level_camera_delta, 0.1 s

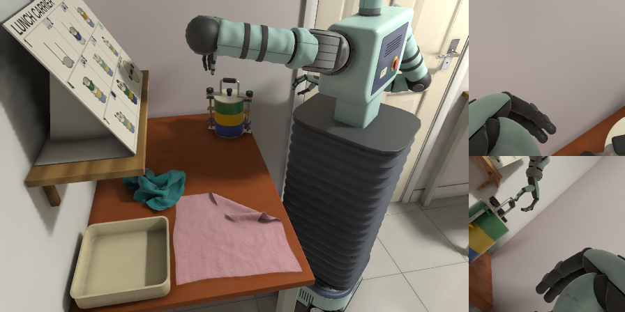R 284 633 1354, -72 70 6, -69 -72 6, 22, tips 13 22 105, 18 56 106, 4 56 105. L -87 484 1213, 0 100 0, 38 0 -92, 33, tips 13 -16 105, 18 -62 106, 3 -62 105. Base. Camera 753, 1 59 80, 100 -1 0

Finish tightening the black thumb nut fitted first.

R500500500500500500499t500500500i499500499m500500500 L495529501500488500501t500500500i500500500m500499500
